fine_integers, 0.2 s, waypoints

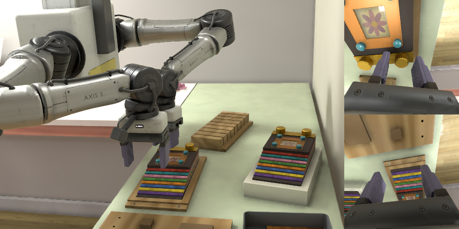R 327 -373 144, 0 0 -100, -100 0 0, 70. L 291 -86 73, 0 0 -100, -96 28 0, 44. Base. Camera 610 -1207 524, -24 92 -30, 97 23 -6
32735,-37342,14445,-22220,22180,30,7038,29133,-8595,7297,-18799,25117,36,4443,0,0,0

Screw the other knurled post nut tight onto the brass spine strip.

32720,-37354,14465,-22220,22180,30,7038,29133,-8595,9297,-18908,25035,36,8043,-3,0,0
